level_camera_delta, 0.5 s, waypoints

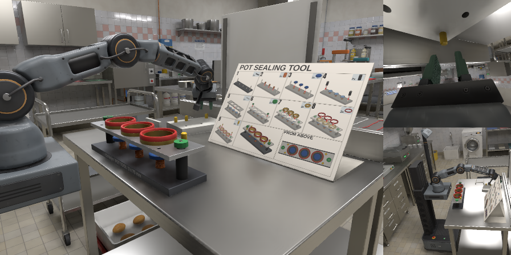R 62 182 1133, 12 78 61, -98 0 19, 32. Base. Camera 273, 0 24 97, 100 1 0

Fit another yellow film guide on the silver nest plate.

R500534499500500500500 B500500500
